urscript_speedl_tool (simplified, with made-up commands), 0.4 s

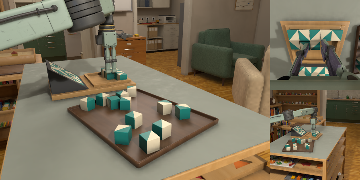R -114 202 884, 0 100 0, 41 0 -91, 39. Base. Camera 272, -1 33 94, 100 2 0

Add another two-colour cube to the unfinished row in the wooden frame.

speedl(in_tool([0.003, 0.022, -0.048, 0.00, 0.00, 0.07]), a=5)
rq_move(171)
set_base([0.000, 0.000, 0.000])
